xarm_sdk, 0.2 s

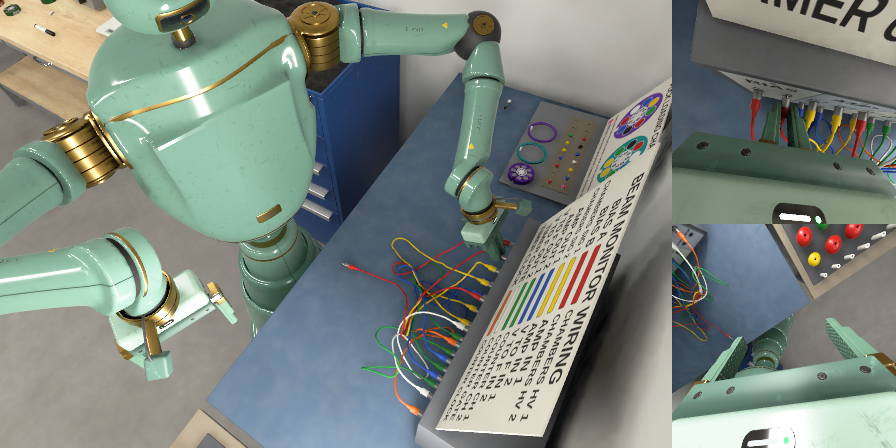R 417 -224 406, 0 0 -100, 0 -100 0, 110. L 488 366 130, 42 17 -89, 37 -93 0, 11. Base. Camera 750 -115 993, -52 23 -82, 55 83 -11
right.set_servo_cartesian([417.4, -224.1, 405.6, -180.0, 0.0, 0.0])
right.set_gripper_position(850)
left.set_servo_cartesian([488.4, 366.3, 130.5, -179.8, -27.0, 21.5])
left.set_gripper_position(84)
base.move(0.0, 0.0, 0.0)

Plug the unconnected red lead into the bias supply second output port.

right.set_servo_cartesian([419.3, -223.6, 405.1, -180.0, 0.0, 0.0])
left.set_servo_cartesian([496.7, 370.7, 130.0, -179.7, -27.8, 21.6])
left.set_gripper_position(0)
base.move(0.2, 0.1, 0.0)
